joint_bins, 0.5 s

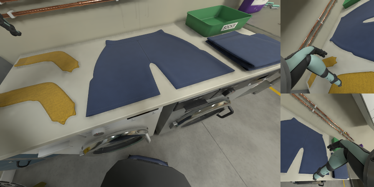R joints 162 55 -91 88 -108 111 -150, 491 -46 314, 0 0 -100, 100 0 0, 81, tips 13 -10 103, 18 89 104, 3 90 105. L joints 9 100 64 113 147 -129 80, 403 390 216, 0 0 -100, -100 0 0, 81, tips 13 10 103, 18 -89 104, 3 -90 105. Torso joints 106. Base. Head 10 38. Camera 241 16 313, 54 14 -83, 16 -98 -6

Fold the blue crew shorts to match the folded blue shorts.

128 128 128 128 128 128 128 255 128 128 128 128 128 128 128 128 128 128 128 128 128 128 128 128 255 128 128 128 128 128 128 128 128 128 128 132 137 124 128 128
